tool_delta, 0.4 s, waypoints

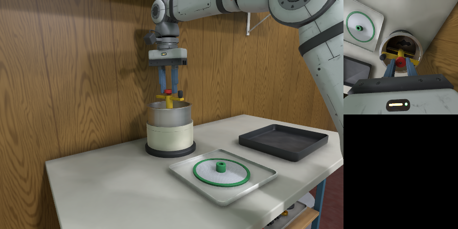R -11 67 658, 1 100 0, -90 1 44, 28. Camera 262, -1 22 98, 100 3 0

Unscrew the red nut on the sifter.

R501500499500500394492
